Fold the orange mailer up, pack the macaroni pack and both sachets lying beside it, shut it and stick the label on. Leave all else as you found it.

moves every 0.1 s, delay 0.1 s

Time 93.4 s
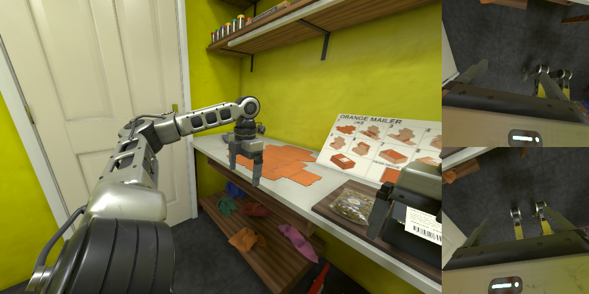C519 R573557290500600500550500413110e591515222 L521565366500600500550500413110e453529349 E560519

hold
R500498500 L500498500
R500492500e500492500 L500492500e500492500
R500485500e500484500 L500484500e500484500
R500478500e500479500 L500478500e500479500
R500474500e499477500 L500474500e501477500
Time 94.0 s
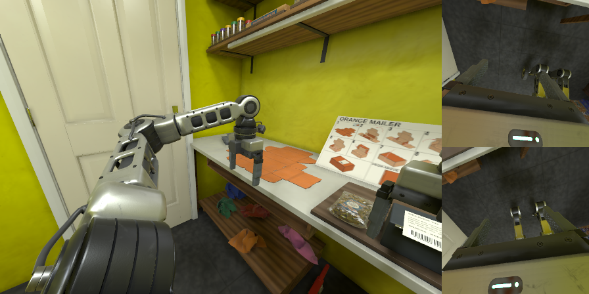C519 R573557290500600500550500413110e591516222 L521565366500600500550500413110e453530349 E560519

R500475500e499477500 L500475500e501477500
R500477500e499478500 L500477500e500478500
R500481500e500480500 L500481500e500480500
R500481500e500481500 L500482500e500481500
R500482500e500482500 L500482500e500481500
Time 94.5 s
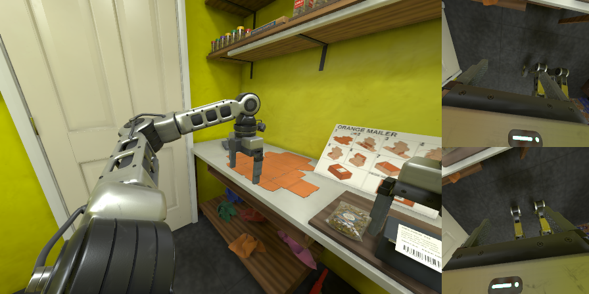C519 R573555290500600500550500413110e591514222 L521564366500600500550500413110e453528349 E560519

R500481500e500482500 L500482500e500482500
R500482500e500481500 L500482500e500482500
R500481500e500481500 L500481500e500481500
R500483500e501482500 L500482500e500481500
R500488500e502484500 L500488500e499484500
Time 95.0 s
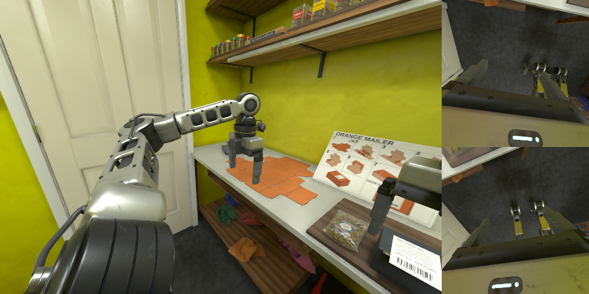C519 R573555290500600500550500413110e591515222 L521563366500600500550500413110e453529349 E560519

R500495500 L500495500
hold
L500500500
hold
hold
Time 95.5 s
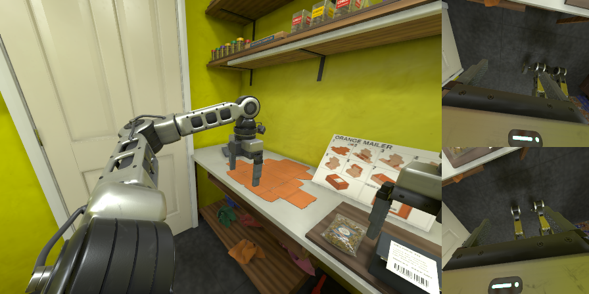C519 R573557290500600500550500413110e591515222 L521565366500600500550500413110e453529349 E560519

E498501
E484504
E459511
E428520
E397528
E370535
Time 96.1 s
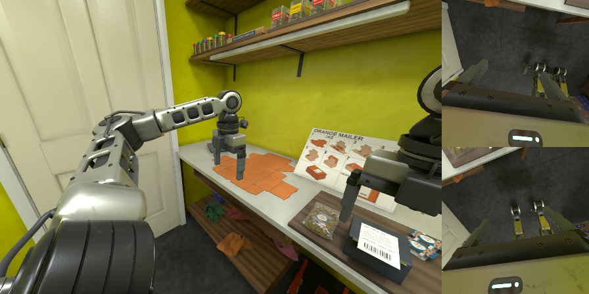C522 R560556302500600500565500424110e591514238 L495564367500600500565500424110e432528338 E550522

E351540
E340544
E339544
E347542
E363537
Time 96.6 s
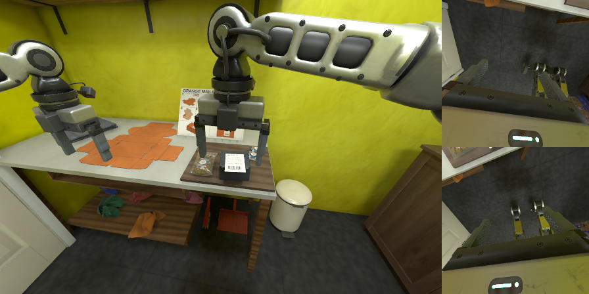C533 R500552322500600500599500486110e565510294 L408561328500600500599500486110e379524265 E509533

E388530
E419522
hold
hold
hold
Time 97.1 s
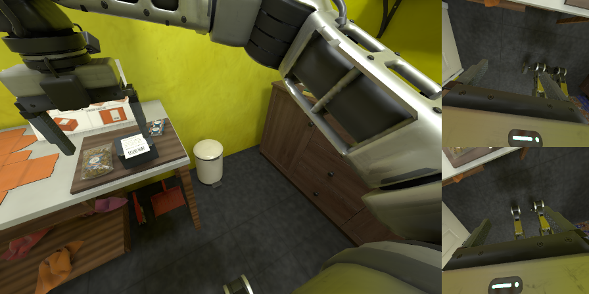C542 R450549306500600500590500543110e520507319 L370558260500600500590500543110e382521191 E475542

hold
hold
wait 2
B500500501
B500500506
B500500516
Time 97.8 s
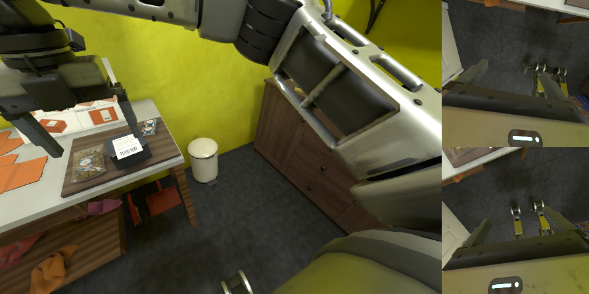C542 R449549305500600500590500544110e519507319 L370558258500600500590500544110e382521190 E474542

B500500528
L499500499 B500500539
R499500499 B500500548
L500500499 B500500557
L500500499 B500500565
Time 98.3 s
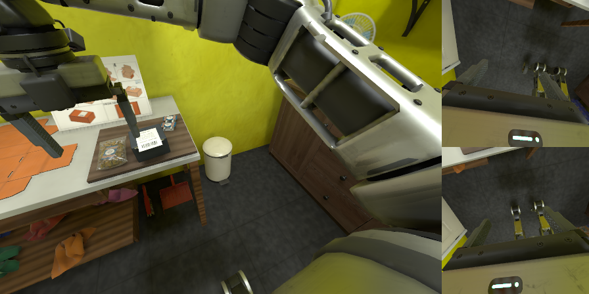C542 R449549305500600500590500544110e519507319 L370558258500600500590500544110e382521190 E474542

B500500571
L500500499 B500500576
B500500579
B500500581
B500500581
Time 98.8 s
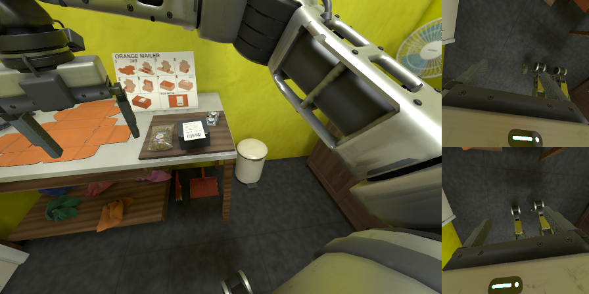C542 R449549305500600500590500544110e519507319 L370558258500600500590500544110e382521189 E474542

L500500500 B500500579
B500500576
B500500571
B500500565
B500500557
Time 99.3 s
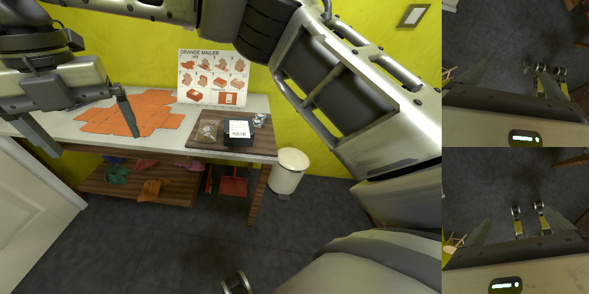C542 R449549305500600500590500544110e521507319 L370558258500600500590500544110e382521192 E474542

L500500501 B500500549
B500500539
B500500528
L501500501 B500500517
R501500501 L501500502 B501500508
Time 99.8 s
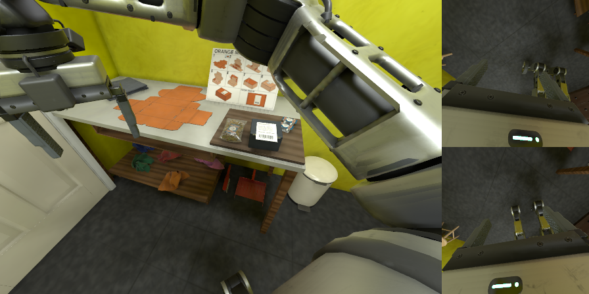C542 R449549305500600500590500544110e519507319 L370558258500600500590500544110e382521190 E474542

B506500507
B515500514
B525501524
L499501500 B535501534
B544502542
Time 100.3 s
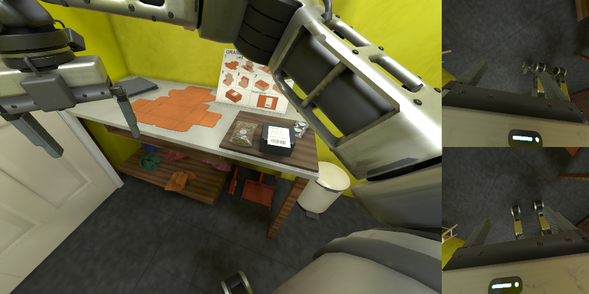C542 R449549305500600500590500544110e519507319 L370558258500600500590500544110e382521190 E474542

L499500500 B552502550
L499500500 B558503556
R498500500 B563503561
B566504565
B569504567
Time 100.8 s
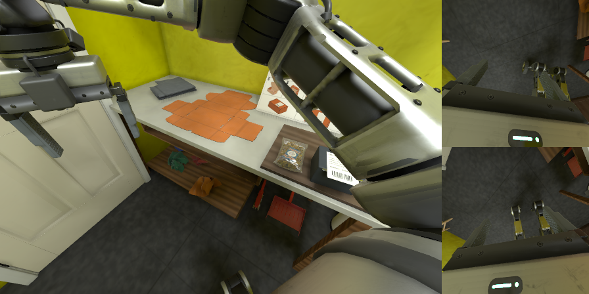C542 R449549305500600500590500544110e522507315 L370557258500600500590500544110e383521189 E474542

L499501499 B570505568
B569505567
B566504565
R500500499 B562503561
B557503556
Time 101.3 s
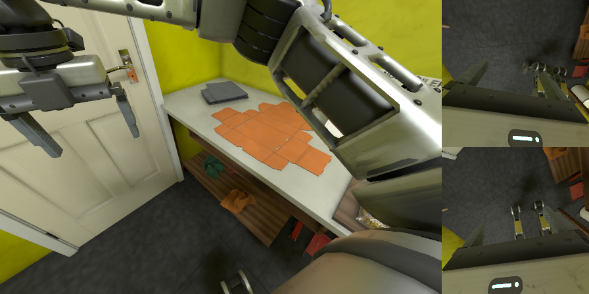C542 R449549305500600500590500544110e519507319 L370558258500600500590500544110e382521189 E474542

B550503549
L500500500 B543502542
L501499500 B534501533
R501500500 B525500524
B514500514
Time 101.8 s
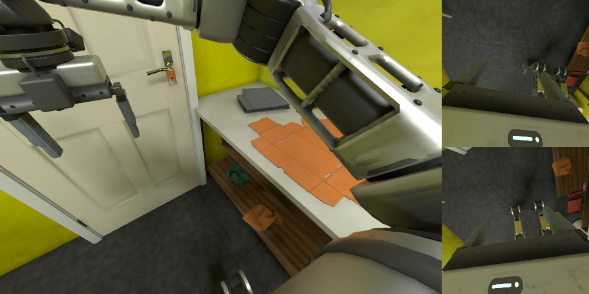C542 R449549305500600500590500544110e520507317 L370558258500600500590500544110e383521189 E474542

R502499500 L501500500 B505500505
B501500496
B502500488
L500500501 B505500480
B508500473
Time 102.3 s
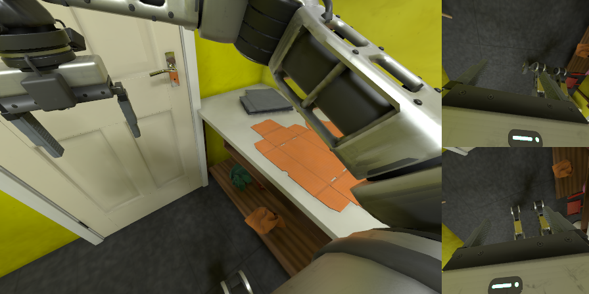C542 R449549305500600500590500544110e519507319 L370558258500600500590500544110e382521190 E474542

L500500501 B509499466
B510499459
B512500452
L500500501 B513500446
R500501501 B515499440
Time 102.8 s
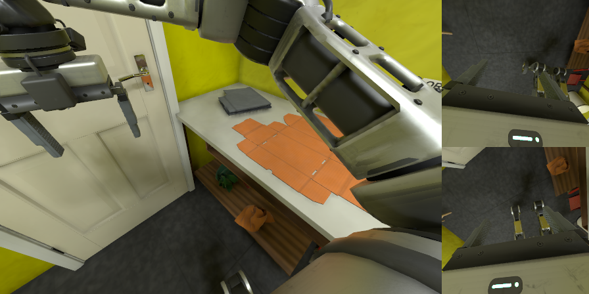C542 R449549305500600500590500544110e517507319 L370558259500600500590500544110e383521187 E474542

B516499435
L501499501 B517499430
R500500500 B517499426
B518498422
B519498420
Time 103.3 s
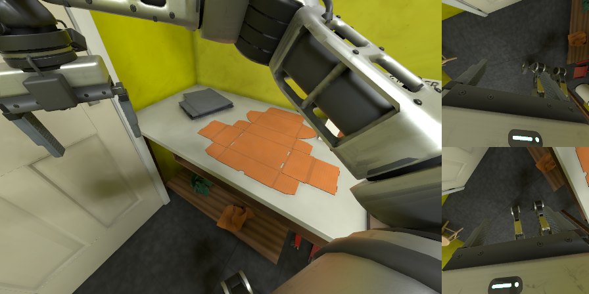C542 R449549306500600500590500544110e517507319 L370558259500600500590500544110e384520186 E474542

B520499417
B520499416
L500500500 B521498415
B521498414
B520499414
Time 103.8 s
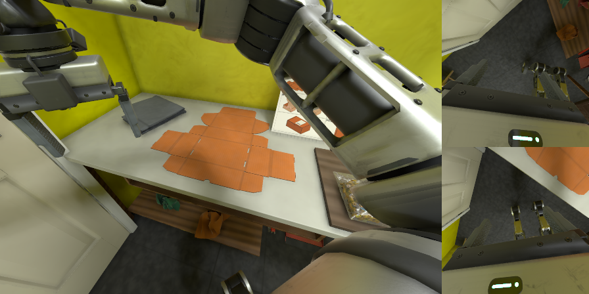C542 R449549305500600500590500544110e517507319 L370558259500600500590500544110e384520185 E474542

B520499416
B520498418
B519498420
B518499423
B517499427
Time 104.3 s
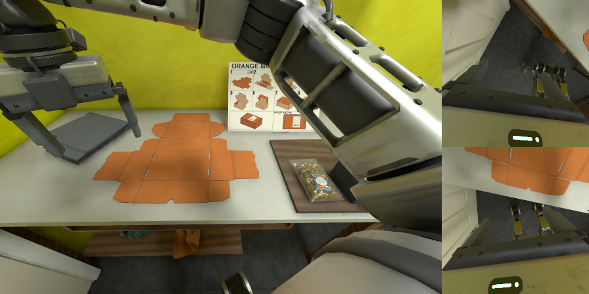C542 R449549305500600500590500544110e517507319 L370558259500600500590500544110e384520186 E474542

B517499432
B516499436
B514499442
L500500499 B512499447
B511500454
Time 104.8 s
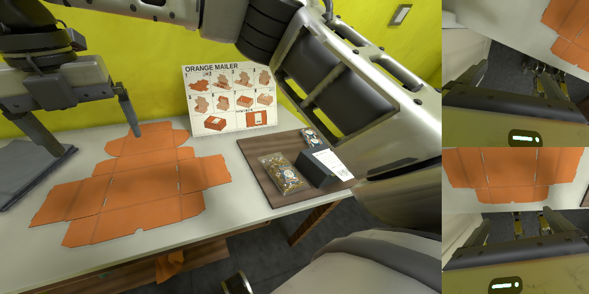C542 R449549305500600500590500544110e518507319 L370558259500600500590500544110e383520187 E474542

B509500460
R499500499 L499500499 B508500468
B506500475
B504500482
L500500499 B502500489
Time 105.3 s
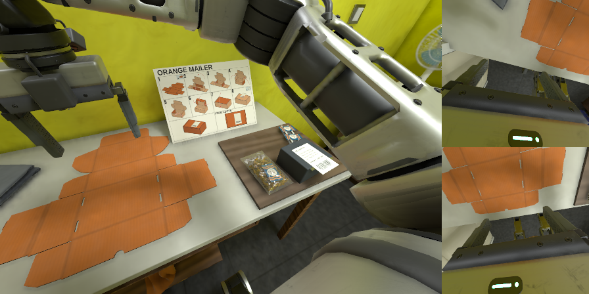C542 R449549305500600500590500544110e519507319 L370558259500600500590500544110e382521190 E474542

L500500499
hold
hold
hold
L515510514502500501488e498502506
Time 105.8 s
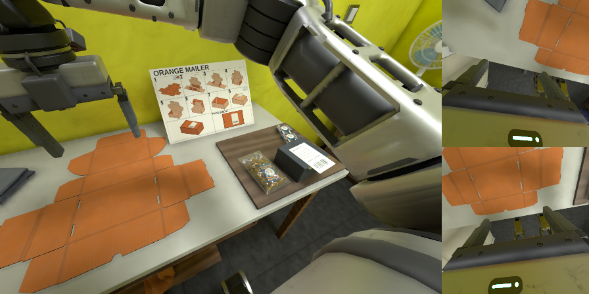C542 R449549305500600500590500544110e519507319 L370558259500600500590500544110e382521190 E474542

L529520529503501502500e496501515
L536524535504501502500e497494519
L536524535505501501500e498491522
L536524535505500501500e497495526
L536524535505500502500
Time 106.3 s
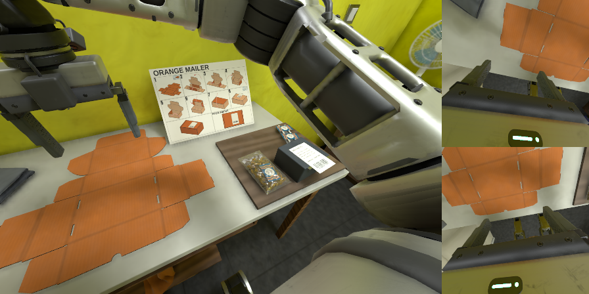C542 R449549305500600500590500544110e519507319 L385568274497600506590500543098e381519197 E474542

L536524536505501502500
L536524536505501501500
L536524535505501501500
L536525535505501502500e507492543
L535526535505501502500e510494546
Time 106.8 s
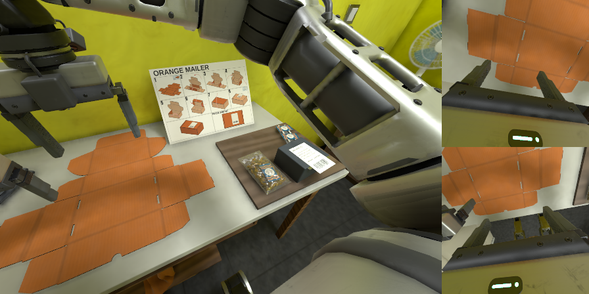C542 R449549305500600500590500544110e519507319 L406582294493599514591500542098e382515221 E474542

L532529533505501502500e511500545
L521538527e509509538
L509543519e507515530
L502530510
L500511504
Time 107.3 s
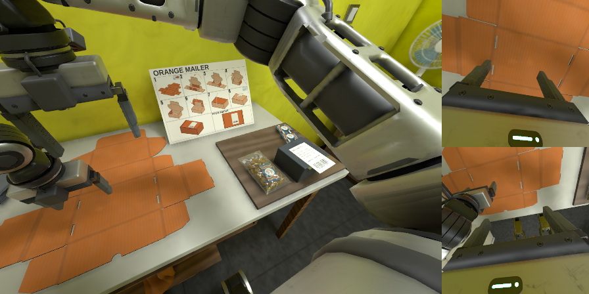C542 R449549305500600500590500544110e519507319 L415600306491598518591500541098e386519238 E474542

hold
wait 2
R500500501500501500500 L500500500
R500501504499504501500
R500502510498507502500
R501504515496511503500
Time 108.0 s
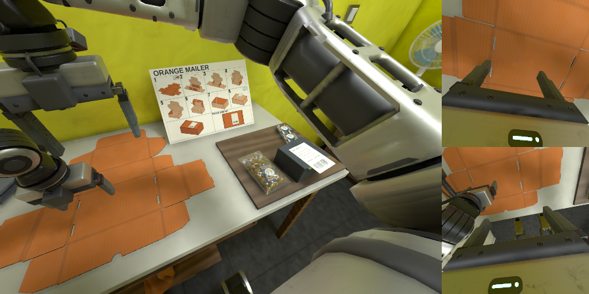C542 R449549306499600499591501542110e519507320 L415600306491598519591500541098e386519239 E474542

R501505520495516504500
R502506526494520505500
R503508531493524505500e519506510
R506511537492528506500
R509512542491532506500
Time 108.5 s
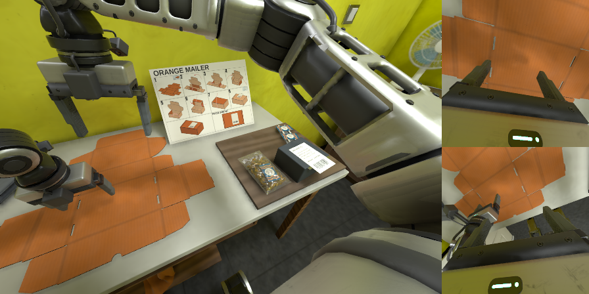C542 R450552318490599491599511511110e526511324 L415600306491598519591500541098e386519239 E474542

R513515548490536506500
R517518554489539507500
R523522559488543507500e536516511
R531525563486546507500e539517509
R529526558483548508500e537518506
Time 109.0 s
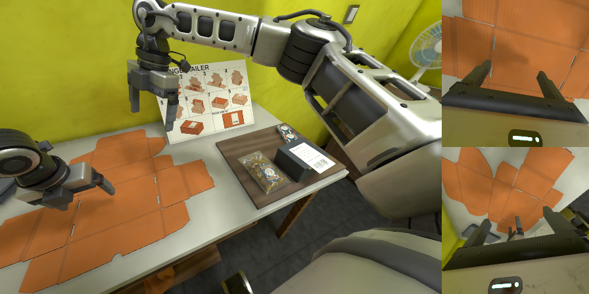C542 R459563348468594486575516436110e547521332 L415600306491598519591500541098e386519239 E474542

R503517532476544514500e525519504
R465498495470535521500e508513502
R440480471466528524500e494509501
R435470464462525523500e486507501
R439465468458525521500e487508500
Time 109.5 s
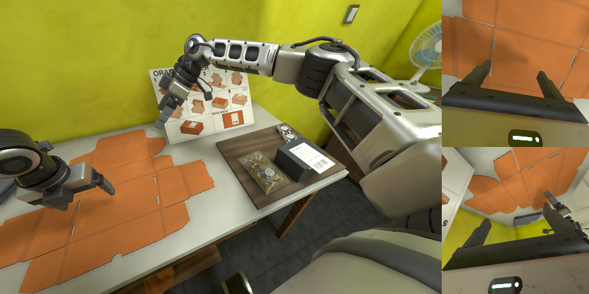C542 R448563352430567476517482403110e550528333 L415600306491598519591500541098e386519239 E474542

R444463475454525519500e485509500
R450464483450526517500e485510500
R456469492446526513500e485510499
R463476500444526510500e485511499
R468486506442526507500e485512498
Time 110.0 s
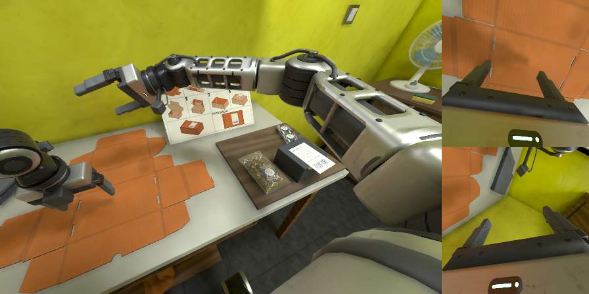C542 R424547344406523477494417444110e544531333 L415600306491598519591500541098e386519239 E474542

R473498510441525505500e485512498 Le500500500
R478511511440525502500
R483525510440524498500
R489535507441524496500
R494546502443524493500
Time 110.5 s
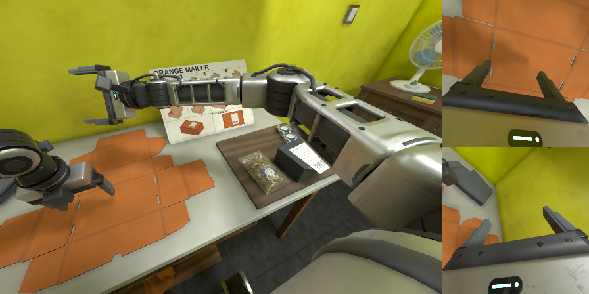C542 R410551350402512513498420560110e534538331 L415600306491598519591500541098e386519239 E474542

R499554501445526491500
R506559506448530488500e484508495
R514558513452535487500e484503494
R522553516458537486500e484498494
R531545516466536485500e486495496
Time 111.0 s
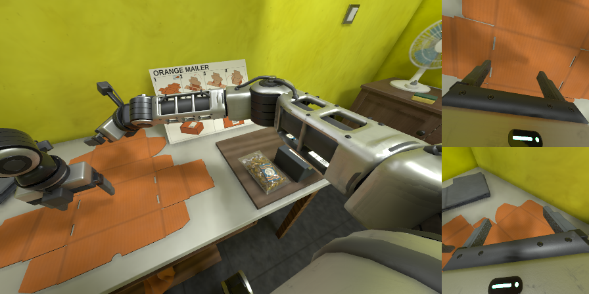C542 R412577353419548533533492594110e528541329 L415600306491598519591500541098e386519239 E474542

R539534515474531484500e494493499
R545521515481524483500e504490501
R549511514486518483500e509487504
R548508509488514484500e511489504
R544506504489512485500e511492504
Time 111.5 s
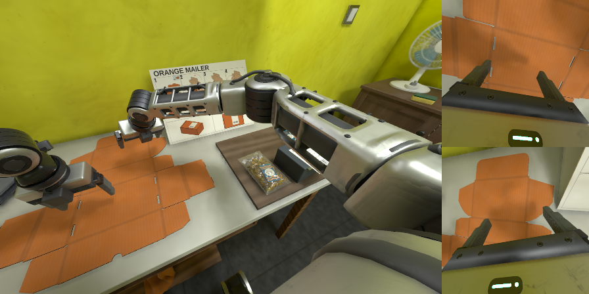C542 R435593361461585535579512560110e528536329 L415600306491598519591500541098e386519239 E474542

R539500501490510487500e509490503 Le501496501
R535500499490508488500e507493502
R529499498491506490500e506494502 Le500503500
R523497497493505492500
R519498496495504494500
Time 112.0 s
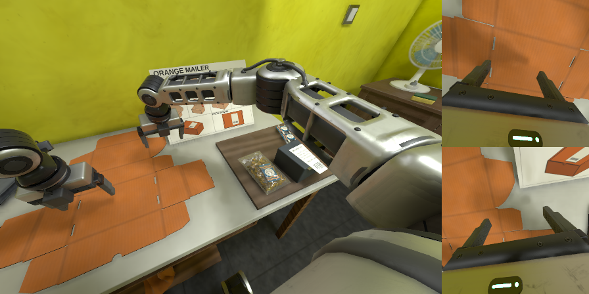C542 R453594361483596524589504546110e531533330 L415600307491598519591500541098e386519239 E474542

R513498497496503496500
R508499498497502497500
hold
hold
R500518500500500500460 L499520504
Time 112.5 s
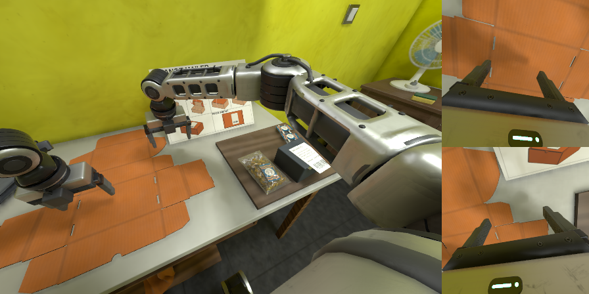C542 R459593360491598519591500541110e533532331 L415600306491598519591500541098e386519239 E474542

R501535501500499500460 L499539507
R501544501500499500460e498519499 L499538505
R501540501501500500460 L500522502
R501529499501500500460 L500513500
R499518499500500500465 L500513499
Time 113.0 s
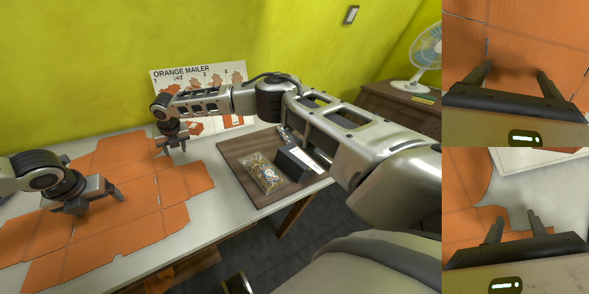C542 R459612360492598519591500542025e531542330 L414614309491598519591500541098e386526244 E474542

R493508499 L500513499
R488503496
R489501496
R493498498
R495492499
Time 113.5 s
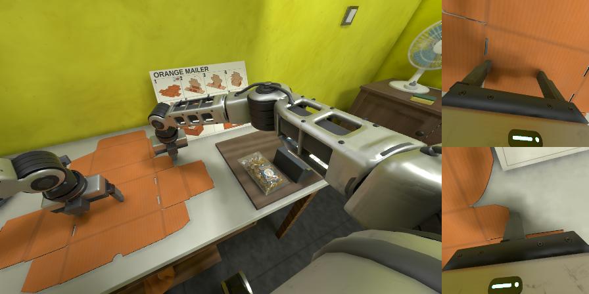C542 R457614359492598520591499541000e528544330 L414614309491598520591500541098e386527244 E474542

R494486498
R491480497
R486477495
R476475490
R467477486
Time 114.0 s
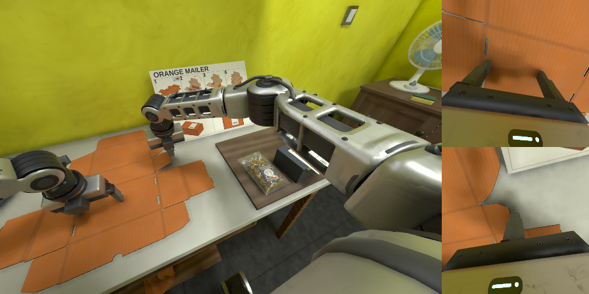C542 R455607358493598520591499541000e527540329 L414614309491598519591500541098e386527244 E474542

R459488482e466494485
R457504481e461503480
R462511485e464508478 Le501504503
R468517487
R476526490
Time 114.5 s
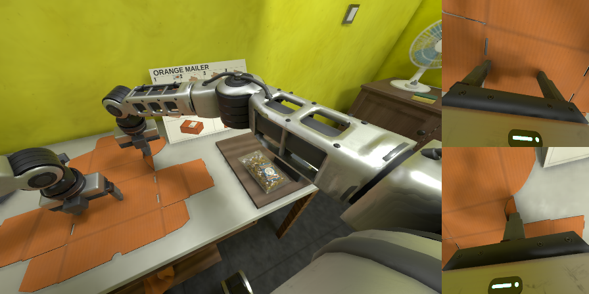C542 R437601350492598519591499541000e510538321 L414612309491598519591500541098e386526244 E474542

R483531493
R491522498
hold
hold
R499503501
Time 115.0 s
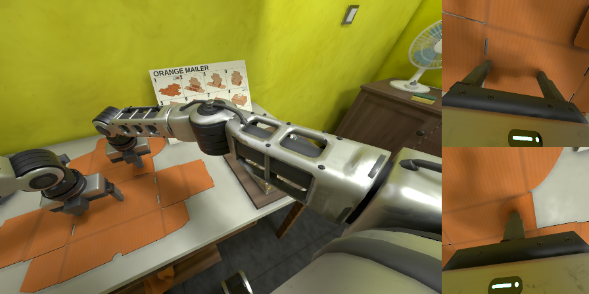C542 R429611347492598519591500542000e501545313 L414613309491598519591500541098e386526244 E474542

R500499501
R503480503
R508460506
R517452506e526469523
R526458504e533468524
R538471501e545474526
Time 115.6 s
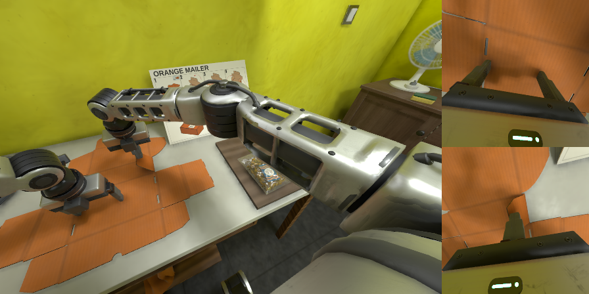C542 R433598348491598520591500542000e507537319 L414613309491598519591500541098e386526244 E474542

R547484498
R553494498498500499500
R554500498496500498500
R554506498494500497500
R553511498492500496500
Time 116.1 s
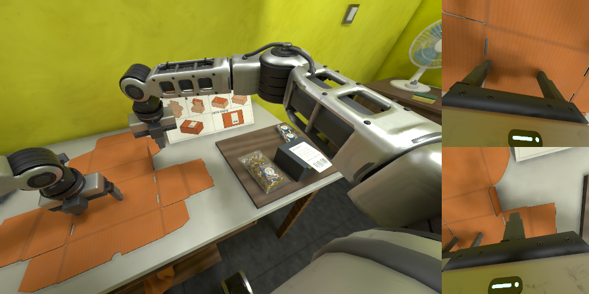C542 R458587347492598518591500542000e534528331 L414612309491598519591500541098e386525244 E474542

R553515499491500496500e545504505
R552518499491500496500
R548524498491500496500
R542533497492500496500
R531541497
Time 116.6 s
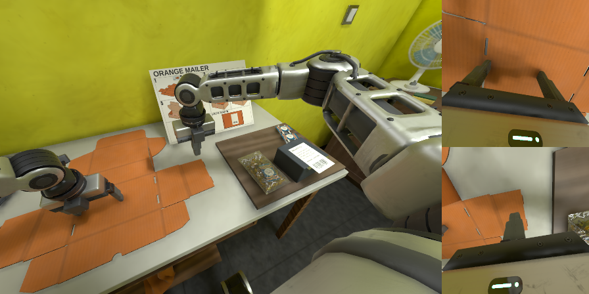C542 R485596346497600504591501542000e557532334 L414613309491598519591500541098e386526244 E474542

R519546496
R509536497
R501521500e498507500
R493509499e493501501
R488502496e487499502
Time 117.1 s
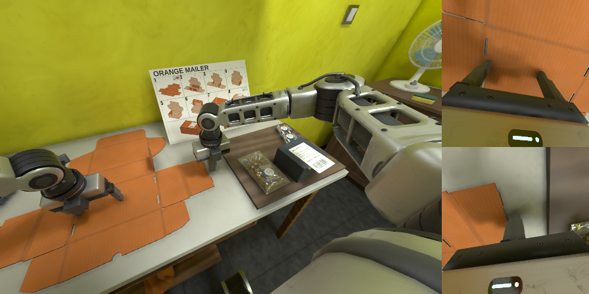C542 R495614344499600500591500542000e564540333 L414613309491598519591500541098e386526244 E474542

R489501496
R494498498
R494491499
R493482498
R489476496
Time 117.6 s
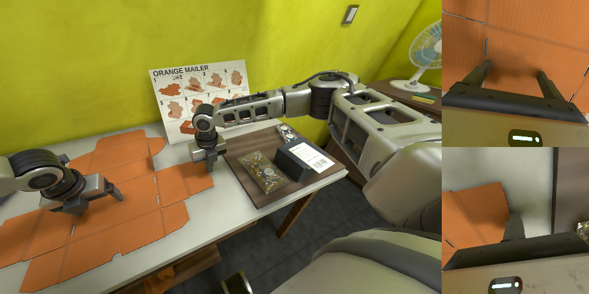C542 R492613343501600501591499542000e561539333 L414613309491598519591500541098e386526244 E474542

R484473494
R473470489
R462471484
R452485480
R450504479e456499498
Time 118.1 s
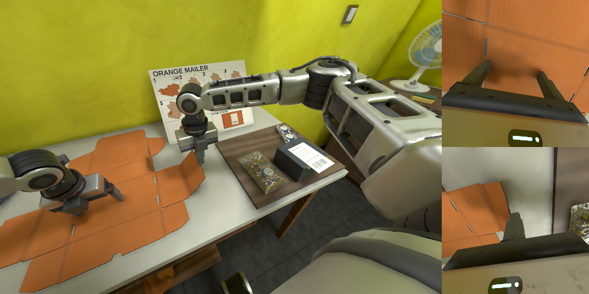C542 R481596338501600501591499541000e550532334 L413613309491598520591500541098e386526244 E474542

R455517482e456506496 Le501504503
R460519484
R467528486
R476530490
R491501497
